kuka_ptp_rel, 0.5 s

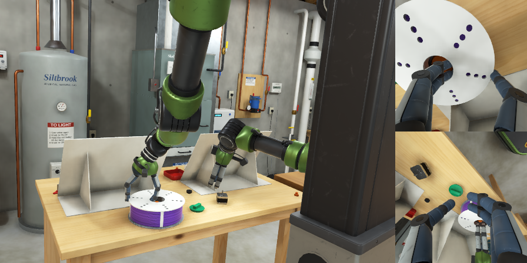R joints -13 -14 111 -42 -62 -106, 480 -201 1002, 31 3 -95, -66 73 -19, 22, tips 0 -20 145, 12 19 147, -12 19 146. L joints -28 35 40 -39 -73 -87, 613 5 929, -4 -3 -100, 59 81 -5, 69, tips 0 63 145, 12 -24 150, -12 -23 150. Torso joints 830. Base. Camera -353 569 1379, 77 -62 -17, -62 -78 7

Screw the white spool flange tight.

R: GRIP(22.0)
L: PTP_REL {A1 0.65, A2 -2.13, A3 3.33, A4 7.63, A5 16.85, A6 -29.56}
L: GRIP(54.4)
